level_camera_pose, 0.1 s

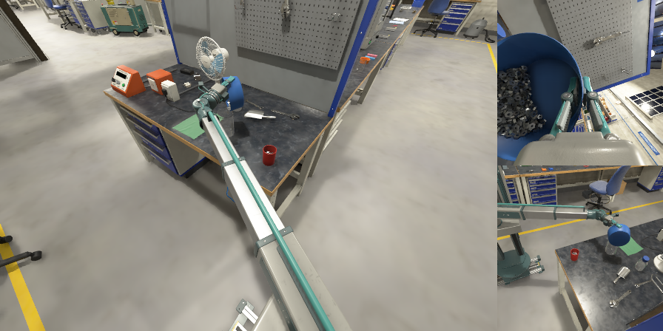R -85 392 922, 52 -18 84, 11 -95 -28, 6. Camera 715, 0 74 67, 100 0 0
R479598481552482584511405472006

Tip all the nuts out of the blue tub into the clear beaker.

R478597480551479583508405471000
